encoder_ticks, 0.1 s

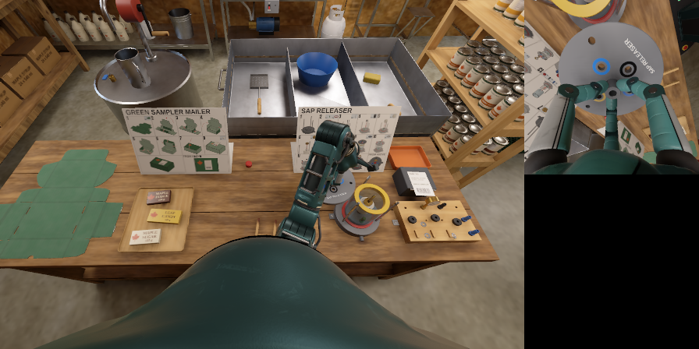R joints 23 28 104 -24 -98 -152, 493 -218 245, 0 0 -100, -49 87 0, 16, tips 0 -14 151, 15 9 152, -15 9 152. Torso joints 779. Base. Head 1 57. Camera 100 2 860, 54 1 -84, 3 -100 0
2304,2365,3229,1780,937,314,16,0,-14,151,15,9,152,-15,9,152,779,0,0,2048,2065,2700

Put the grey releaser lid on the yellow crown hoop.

2386,2406,3204,1803,935,279,27,0,14,131,-22,-14,119,22,-12,120,779,0,0,2048,2065,2700
